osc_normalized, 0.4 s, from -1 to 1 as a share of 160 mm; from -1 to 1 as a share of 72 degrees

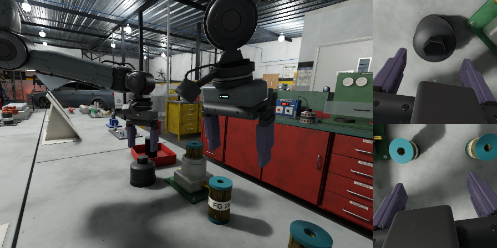R 432 -235 217, 26 4 -97, 14 -99 0, 93. L 396 127 132, 0 0 -100, 50 -87 0, 82. Base. Camera 164 -444 323, 58 80 -18, 81 -58 3

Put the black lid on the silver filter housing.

[0.000, 0.000, 0.000, 0.000, -0.001, -0.003, -0.97, 0.004, 0.005, -0.066, 0.000, 0.000, 0.000, -0.49, 0.000, 0.000, 0.000]
